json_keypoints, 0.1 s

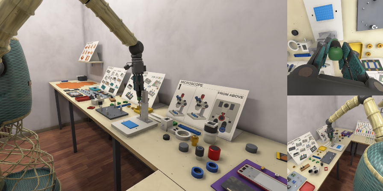R 801 -279 211, 4 -10 -99, 13 99 -9, 30. Base. Camera 461 -1110 393, 40 88 -25, 91 -41 2
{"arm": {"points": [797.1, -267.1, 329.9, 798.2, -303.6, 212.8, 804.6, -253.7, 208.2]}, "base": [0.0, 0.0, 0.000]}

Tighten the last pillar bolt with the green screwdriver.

{"arm": {"points": [797.4, -265.3, 327.5, 789.8, -293.4, 209.5, 812.4, -262.8, 206.9]}}
